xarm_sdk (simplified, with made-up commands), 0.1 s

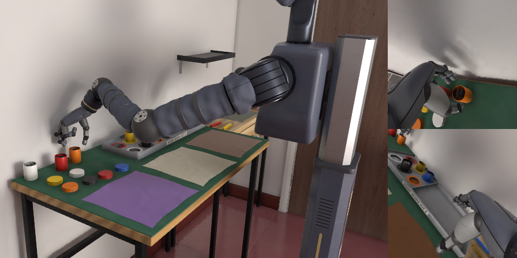R 496 -283 123, 27 12 -96, 87 41 29, 96, tips 15 -12 123, 21 106 124, 4 106 125, -13 107 122, -28 104 102. L 720 255 75, 0 -1 -100, -77 -64 1, 52, tips 15 -14 124, 23 -80 125, 6 -80 125, -10 -41 66, -21 -39 59. Base. Camera -226 1129 541, 45 -84 -31, -87 -49 5
right.set_servo_cartesian([495.9, -282.7, 122.5, 162.9, 0.0, 115.1])
right.set_gripper_position(850)
right.move_thumb(14.9, -12.1, 123.1)
right.move_index(21.1, 105.7, 124.2)
right.move_middle(4.0, 106.3, 125.3)
right.move_ring(-12.5, 106.7, 121.6)
right.move_little(-28.1, 104.4, 102.2)
left.set_servo_cartesian([719.5, 254.6, 75.5, 179.7, -0.3, -50.3])
left.set_gripper_position(457)
left.move_thumb(15.0, -13.5, 124.5)
left.move_index(23.5, -80.2, 125.5)
left.move_middle(6.0, -80.2, 125.3)
left.move_ring(-10.1, -40.6, 65.8)
left.move_little(-21.1, -39.3, 59.3)
base.move(0.0, 0.0, 0.0)

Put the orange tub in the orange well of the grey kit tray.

right.set_servo_cartesian([495.9, -283.1, 122.3, 162.9, 0.0, 115.1])
right.move_thumb(14.9, -12.0, 123.1)
left.set_servo_cartesian([719.0, 255.1, 55.3, 179.9, -0.2, -50.4])
left.move_thumb(14.9, -13.7, 124.5)
left.move_index(23.5, -80.7, 125.5)
left.move_middle(6.0, -80.0, 125.3)
left.move_ring(-10.1, -40.6, 65.5)
left.move_little(-20.8, -39.3, 59.2)
